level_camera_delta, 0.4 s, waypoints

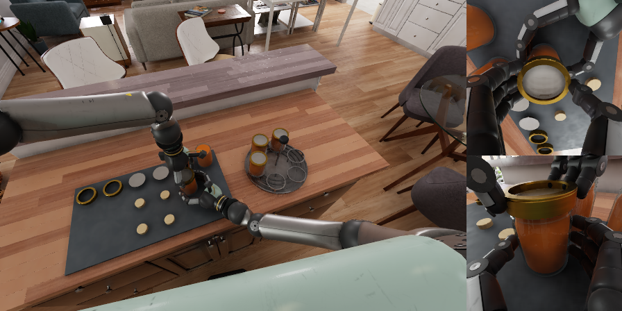R -174 684 363, -83 13 55, 55 0 83, 67, tips 0 -44 145, 23 42 147, 0 42 147, -23 41 146. L -181 616 367, 1 100 0, 1 0 -100, 65, tips 0 41 145, 23 -35 146, 0 -41 147, -23 -34 146. Base. Camera 737, 0 80 59, 100 0 0

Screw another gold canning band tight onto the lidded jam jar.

R501500500500501500482t500527495i500487498m500487499r500486499 L500502500500600500486t500470492i500514498m500522497r500514498 B500501500
